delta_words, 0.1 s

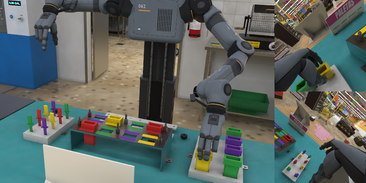R -369 252 1202, 0 100 0, -25 0 -97, 71, tips 17 -13 122, 29 105 124, 6 44 75, -13 40 67. L 252 525 837, 1 100 0, 32 0 95, 40, tips 16 -19 124, 26 -75 124, 6 -75 125, -13 -40 67. Base. Camera 622, 1 35 94, 100 -4 0

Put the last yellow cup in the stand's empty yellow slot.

R right 0 open 1t500500500i500500500m500500500r500500500 L down 5 tipaway 0 close 9t500495500i500504500m500505500r500500500 B500500500
